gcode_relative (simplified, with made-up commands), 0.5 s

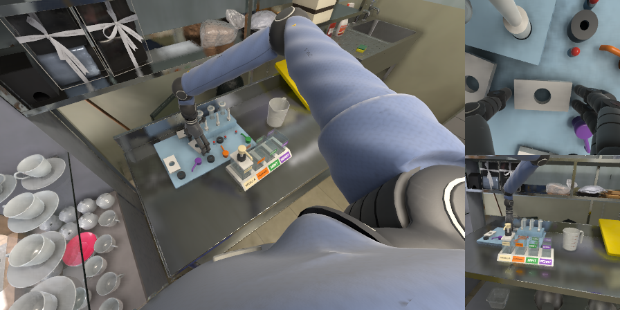R 797 -110 32, 0 0 -100, -93 -38 0, 117, tips 0 -70 176, 15 69 178, -15 68 178. Head -24 53. Camera 126 -35 809, 54 -24 -80, -40 -92 0

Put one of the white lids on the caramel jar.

G91 G1 X0.1 Y0.2 Z1.2 A0.0 B0.0 C0.0 S102.8
M100 (thumb) 0.0 9.2 0.0
M100 (index) 0.0 -4.4 -0.3
M100 (middle) 0.0 -5.4 -0.3
